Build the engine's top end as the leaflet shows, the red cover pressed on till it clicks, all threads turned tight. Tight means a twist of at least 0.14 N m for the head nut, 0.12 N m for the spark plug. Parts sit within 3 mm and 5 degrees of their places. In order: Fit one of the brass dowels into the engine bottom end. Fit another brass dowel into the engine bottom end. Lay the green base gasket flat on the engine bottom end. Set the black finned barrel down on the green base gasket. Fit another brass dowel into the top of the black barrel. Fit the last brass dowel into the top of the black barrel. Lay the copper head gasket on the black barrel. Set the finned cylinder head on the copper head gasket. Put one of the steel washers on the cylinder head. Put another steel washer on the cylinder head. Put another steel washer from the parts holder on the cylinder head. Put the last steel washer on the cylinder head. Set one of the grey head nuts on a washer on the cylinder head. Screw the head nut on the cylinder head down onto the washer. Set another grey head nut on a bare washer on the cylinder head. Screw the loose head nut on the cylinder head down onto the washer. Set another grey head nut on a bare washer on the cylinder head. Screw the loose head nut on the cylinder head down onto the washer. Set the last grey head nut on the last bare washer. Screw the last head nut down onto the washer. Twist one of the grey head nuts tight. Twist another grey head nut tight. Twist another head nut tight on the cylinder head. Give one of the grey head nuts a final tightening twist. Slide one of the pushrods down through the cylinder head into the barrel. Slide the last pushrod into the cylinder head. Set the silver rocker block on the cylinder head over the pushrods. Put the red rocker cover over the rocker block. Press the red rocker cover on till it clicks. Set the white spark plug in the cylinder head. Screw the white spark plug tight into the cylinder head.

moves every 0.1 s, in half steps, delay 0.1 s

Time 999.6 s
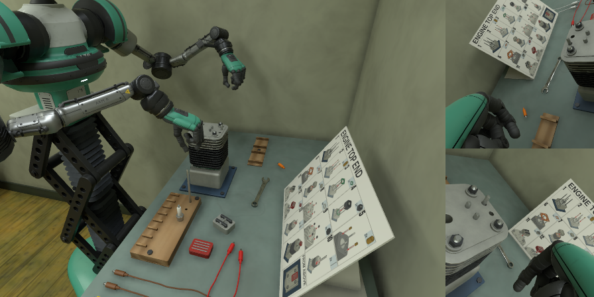C530 R473596413504600500599496515008t515531625i516563625m506543574r490540566l479539560e385551350 L506577505500600502443499582010t518471606i517436608m507456574r490460566l478461559e426564556

R476528464500488500500
R483518478500490500500
R493506489
hold
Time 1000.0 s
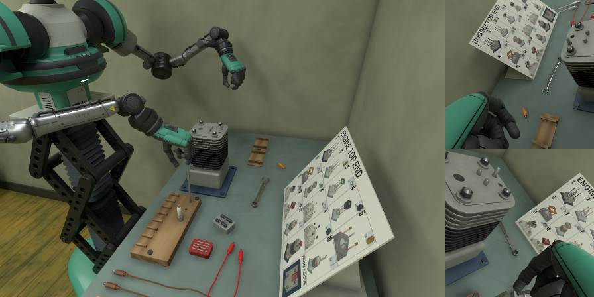C530 R467602405504600500597496524008t515531625i516563625m506543574r490540566l479539560e376549345 L506577505500600502443499582010t518471606i517436608m507456574r490460566l478461559e426564556

R498500500
hold
R502502502
R511508507
R517516510500498500500
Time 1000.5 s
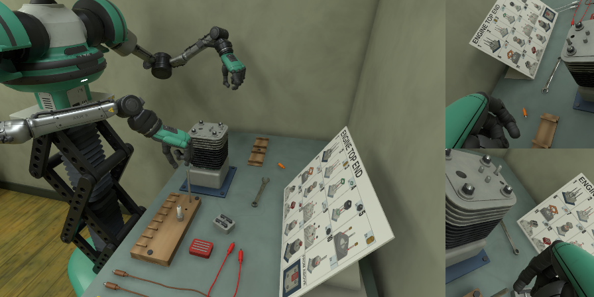C530 R467603405504600500597496525008t515531625i516563625m506543574r490540566l479539560e376549345 L506577505500600502443498582010t518471606i517436608m507456574r490460566l478461559e426564556

R517524510
R513530509
R505528506
R500522500
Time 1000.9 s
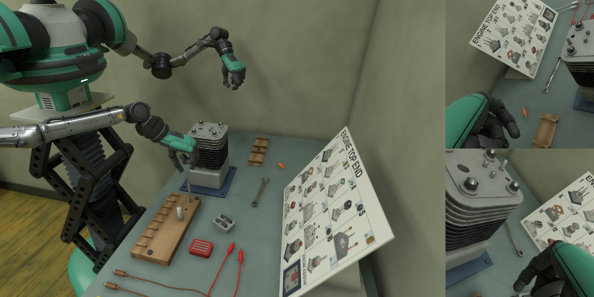C530 R470609407504600500597497526008t515531625i516563625m506543574r490540566l479539560e379552348 L506577505500600502443498582010t518471606i517436608m507456574r490460566l478461559e426564556

R500512500
R500504500
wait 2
Rt500506500i500495500
hold
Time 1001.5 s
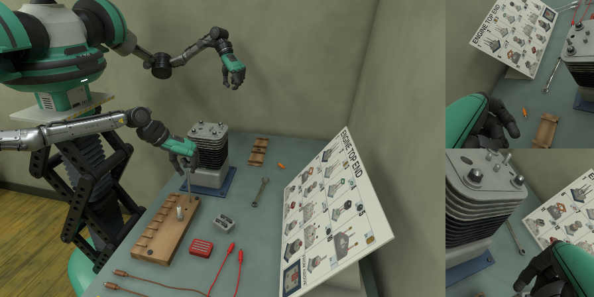C530 R470611407504600500597496526008t515531625i516563625m506543574r490540566l479539560e379553348 L506577505500600502443498582010t518471606i518436608m507456574r490460566l478461559e426564556

Rt500506500i500495500
Rt500505500i500495500
Rt500505500i501495500
Rt500505500i501494500
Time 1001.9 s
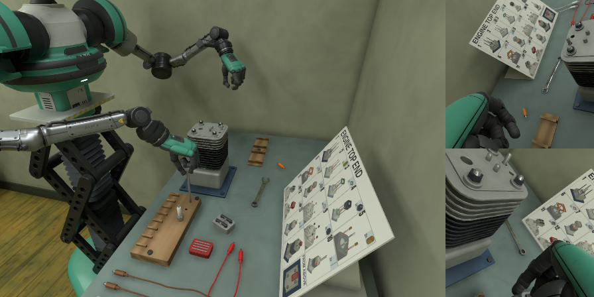C530 R470611407504600500597496526000t515537625i516558626m506543574r490540566l479539560e379553348 L506577505500600502443498582010t518471606i517436608m507456574r490460566l478461559e426564556

Rt501504498i501496498
Rt501508497i501492497m500500497r500500498l500500498
Rt501509496i501491496r500500497
Rt501510497m500500497l501500497
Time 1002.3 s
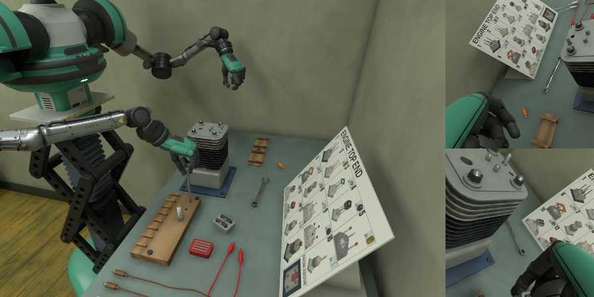C530 R470610407504600500597496526000t515538625i516556626m506543574r490540565l479539559e379553348 L506577505500600502443498582010t518471606i517436608m507456574r490460566l478461559e426564556

Rm500500497r500500497
Rm500500497r500500497l501501497
Rt501507498i501494498m500500497
R500486500t501505499i501495499m500500497r500501498l500500498
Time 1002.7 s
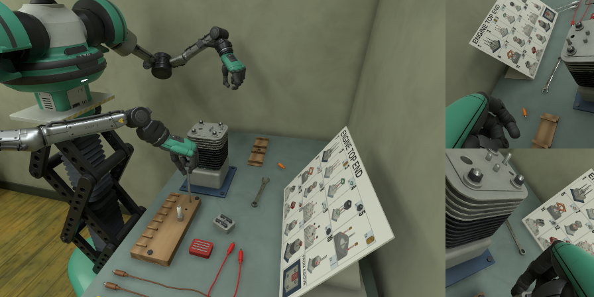C530 R470611407504600500597496526000t515539624i516556626m507544569r491540561l479540555e379553348 L506577505500600502443498582010t518471606i517436608m507456574r490460566l478461559e426564556

R500466500l500500499
R506440501500504500500
R517418506500512502500m500500501r499501500e526476499
R532408513500522502500
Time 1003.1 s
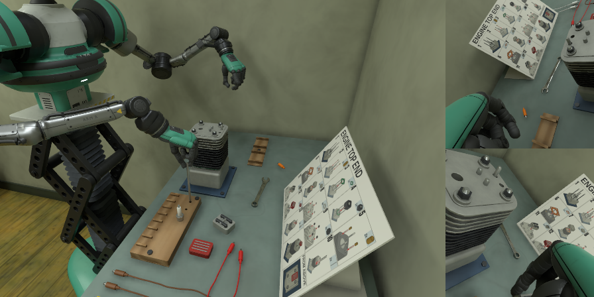C530 R471600407504600500597497522000t515538625i516556626m507544567r490541560l479540554e381550348 L506577505500600502443498582010t518471606i517436608m507456574r490460566l478461559e426564556

R544406517500530500500
R550410519500534500500
R553410522500534500500
R550412531500532500500
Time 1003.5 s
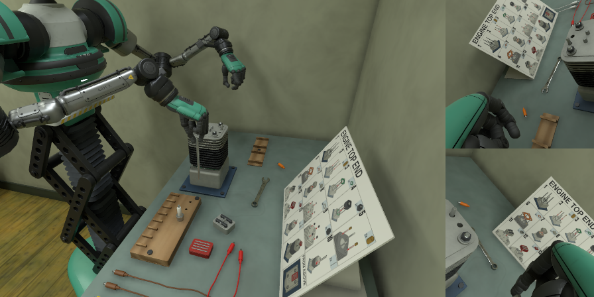C530 R480583410503600500600497502000t515538625i516556626m507544568r490541560l479540554e390548351 L506577505500600502443498582010t518471606i517436608m507456574r490460566l478461559e426564556

R547412539500530500500
R539416548498528500500e577464558
R536418554498526500500e573456562
R531424563500522500500
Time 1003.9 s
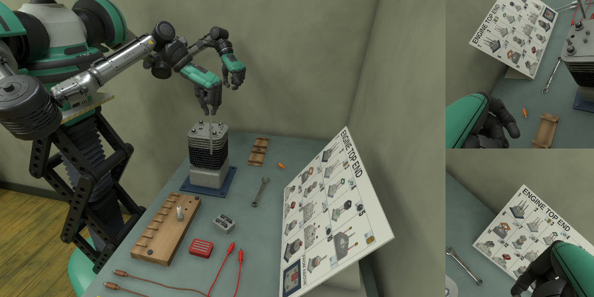C530 R491563420503600498598497479000t515538625i516556626m507544568r490541560l479540554e410540366 L506577505500600502443498582010t518471606i518436608m507456574r490460566l478461559e426564556

R526436574500516500500
R517458579
R507486578500500500500
R501510560500496500500
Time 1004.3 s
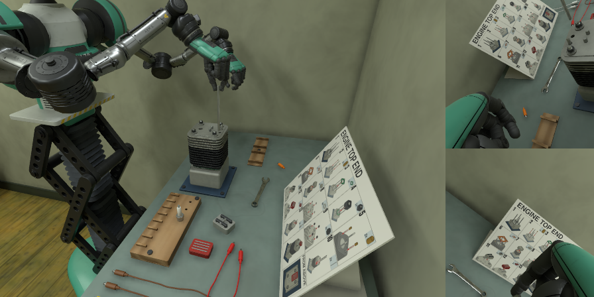C530 R495554434503600498596497472000t515538625i516556626m507544568r490541560l479540554e419535377 L506577505500600502443498582010t518471606i517436608m507456574r490460566l478461559e426564556

R500522534
R499522512500498498500
hold
hold
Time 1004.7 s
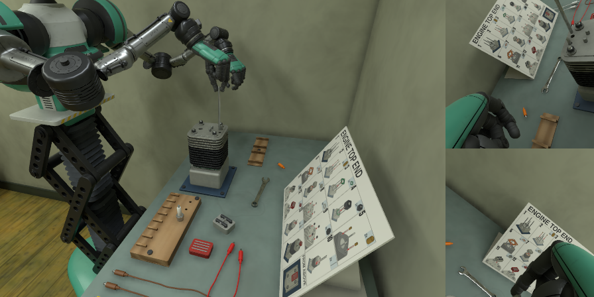C530 R495558440503600498596497473000t515538625i516556626m507544568r490541560l479540554e421536383 L506577505500600502443498582010t518471606i517436608m507456574r490460566l478461559e426564556

hold
hold
R498502500
R498504500500500498500
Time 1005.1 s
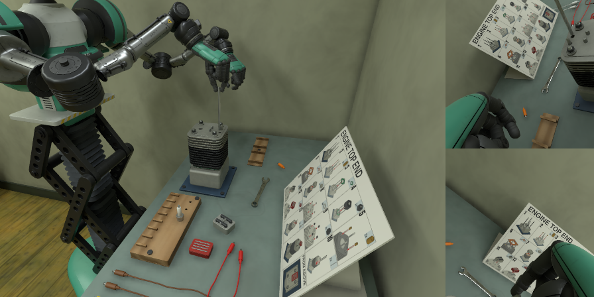C530 R495558440503600498596496474000t515538625i516556626m507544568r490541560l479540554e421536382 L506577505500600502443499582010t518471606i517436608m507456574r490460566l478461559e426564556

R500506500
R500504500500500498500
R500502500
hold
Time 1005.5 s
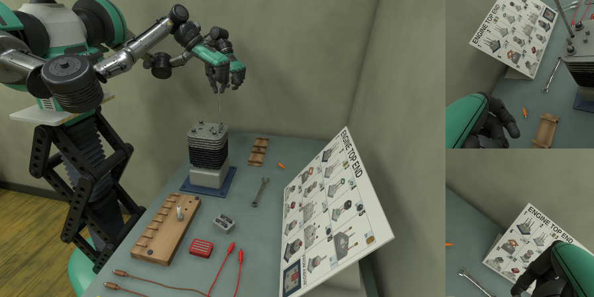C530 R495559440504600498596495474000t515538625i516556626m507544568r490541560l479540554e421537382 L506577505500600502443498582010t518471606i517436608m507456574r490460566l478461559e426564556

R500502500
R500504500
R500504498
R500504498
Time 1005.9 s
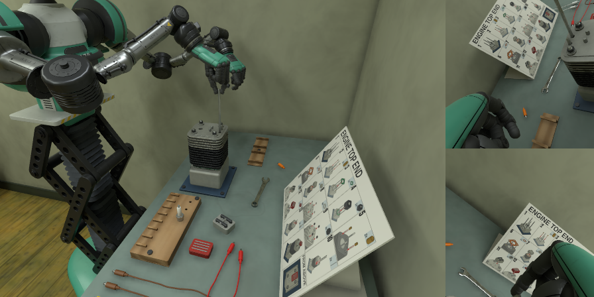C530 R495559440504600498596495474000t515538625i516556626m507544568r490541560l479540554e421537382 L506577505500600502443498582010t518471606i517436608m507456574r490460566l478461559e426564556

R498504500
R498504500
R500504500
hold
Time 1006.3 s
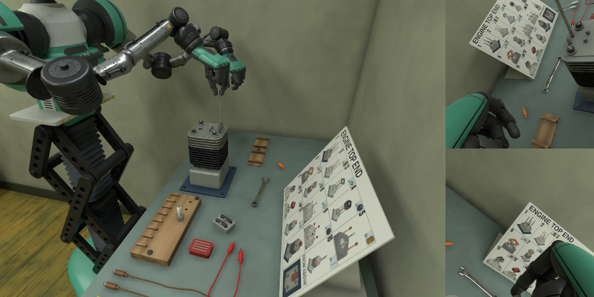C530 R495560440505600498596495474000t515538625i516556626m507544568r490542560l479540554e420538382 L506577505500600502443498582010t518471606i517436608m507456574r490460566l478461559e426564556

hold
hold
hold
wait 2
R498522500
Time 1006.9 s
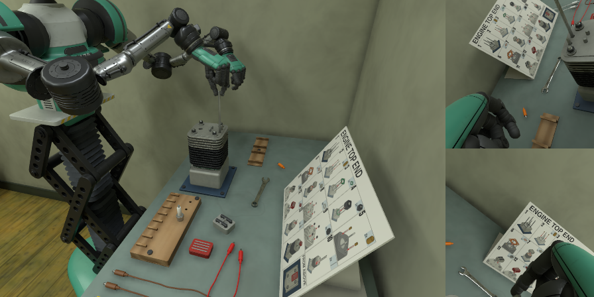C530 R495561440505600498596495474000t515538625i516556626m507544568r490542560l479540554e420538382 L506577505500600502443498582010t518471606i517436608m507456574r490460566l478461559e426564556

R498544500
R500556500e491520493
R500554500
R500550500
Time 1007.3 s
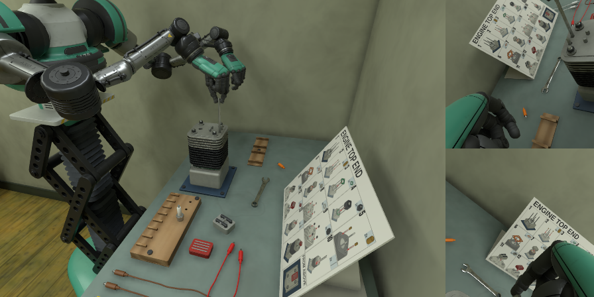C530 R495568440505600498596495474000t515538625i516556626m507544568r490542560l479540554e419541381 L506577505500600502443498582010t518471606i518436608m507456574r490460566l478461559e426564556

R498542500
R498526500t500504499i500497499r500500501l500500501
Ri500497499
Ri500496499
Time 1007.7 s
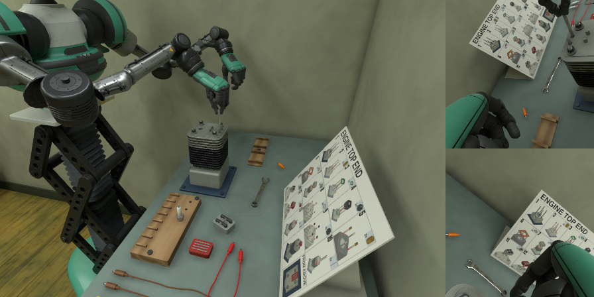C530 R495577441504600498596495474000t516542624i517553625m507544568r490542560l478540554e418545381 L506577505500600502443499582010t518471606i517436608m507456574r490460566l478461559e426564556

Rt500504499m500500499r500500499l501500500
Ri501495498l501500499
Rt501506498i501494498m500500498r500500498
Rt501506498i501494498m500500498l500501498
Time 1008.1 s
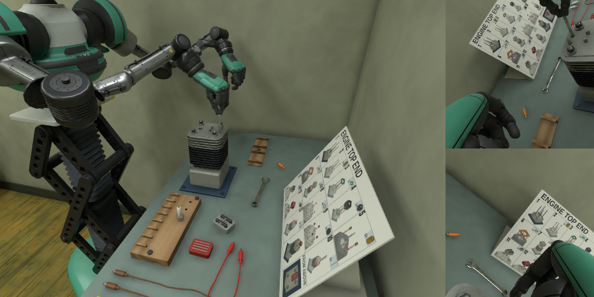C530 R495577441504600498596495474000t515543624i517551625m507544568r490541560l478540555e418545381 L506577505500600502443499582010t518471606i517436608m507456574r490460566l478461559e426564556

R500502500t501507498i501493498m500500497r500501498
R500520502t501508497i501492497r500501498l500501498
R500530502m500501498r500501498l500501498
Rm500501498r500501498
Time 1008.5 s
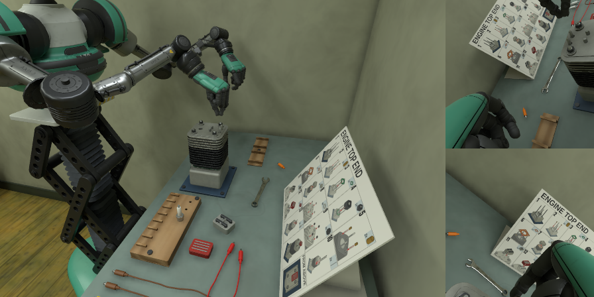C530 R495578440504600498596495474000t515542624i516552626m507544565r490542558l478541553e417546381 L506577505500600502443498582010t518471606i518436608m507456574r490460566l478461559e426564556

hold
Rt501504499i501496499
Rt501503499i501498499m500500501r500500501
Rt500494501i500508502m500498506
R500500500t500476504i500524504m499501531r500499502l501499501
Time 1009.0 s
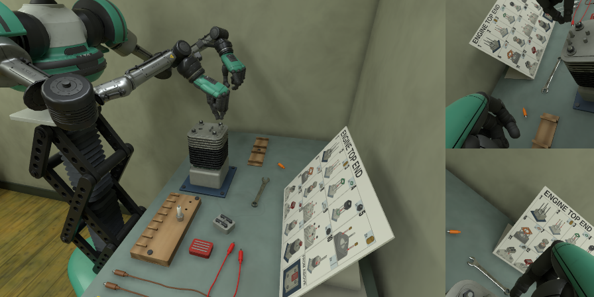C530 R495581441504600498596495474000t515542624i517553626m507545564r490543557l478542551e417547381 L506577505500600502443498582010t518471606i517436608m507456574r490460566l478461559e426564556

Rt499464503i503536503m498526554r500498504
Rt501461500i506543497m499552553r500497506l501498505
Rt502471497m500561531r500499504l500499504
Rt501478495i504517496m502541508l500499503
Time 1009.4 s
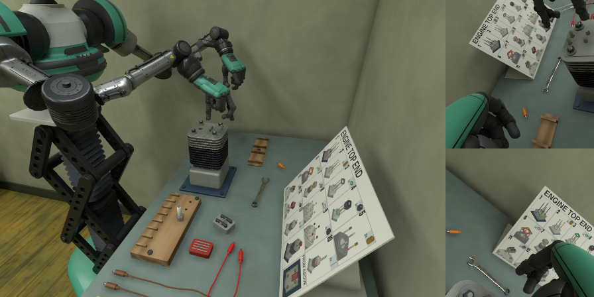C530 R495581441504600498596495474066t515504627i520594627m505577623r490540562l479540554e417547381 L506577505500600502443498582010t518471606i517436608m507456574r490460566l478461559e426564556

Ri502507498r500500502l500500502
hold
Rm500502500r500500502l500500502
Rt500499500r500500502l500500502
